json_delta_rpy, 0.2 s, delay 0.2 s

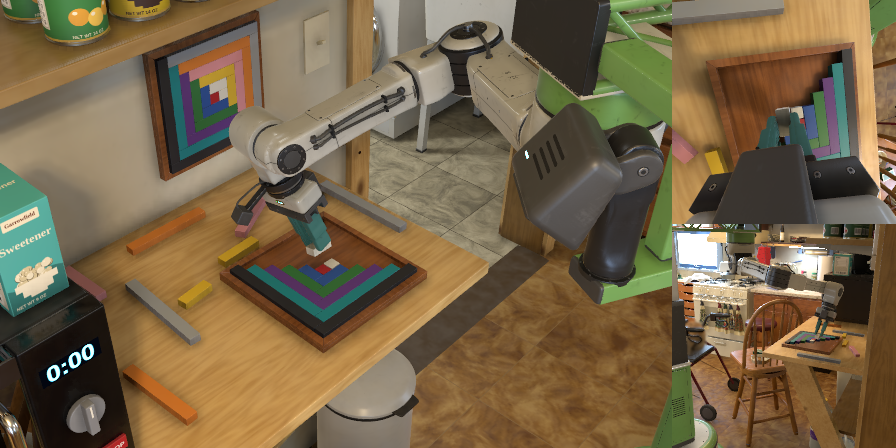R 536 -384 1058, -37 4 -93, -43 88 21, 18. Base. Camera 878 679 1921, -27 -75 -60, -94 34 0

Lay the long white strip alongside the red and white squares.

{"arm": {"position": {"x": 1.3, "y": 2.0, "z": -10.9}, "grip": 0.00}}
